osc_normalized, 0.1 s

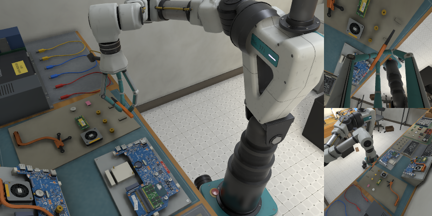R 437 -173 99, -5 13 -99, -95 -31 0, 25, tips 0 -9 199, 22 11 200, -21 12 200. Base. Camera 492 487 694, -20 -71 -68, -96 28 0

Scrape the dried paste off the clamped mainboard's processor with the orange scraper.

[-0.032, 0.166, 0.007, 0.063, 0.024, -0.005, 0.88, 0.000, 0.000, 0.000, 0.000, 0.000, 0.000, 0.000, 0.000, 0.000, 0.000, 0.000, 0.000]
